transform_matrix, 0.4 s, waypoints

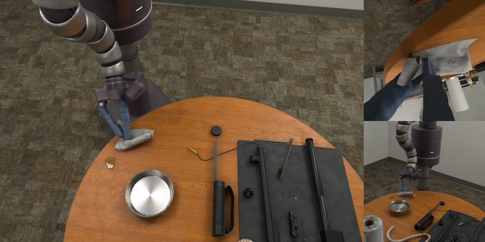R 437 -260 21, 70 -35 -62, 52 84 12, 2. Camera 908 -385 873, -40 33 -86, 62 79 1
matrix: -0.481 0.521 0.705 0.437 0.409 0.845 -0.345 -0.260 -0.775 0.122 -0.620 0.021; gripper: 0.002

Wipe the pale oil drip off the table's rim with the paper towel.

matrix: -0.441 0.569 0.694 0.454 0.431 0.812 -0.393 -0.310 -0.787 0.125 -0.604 0.021; gripper: 0.000
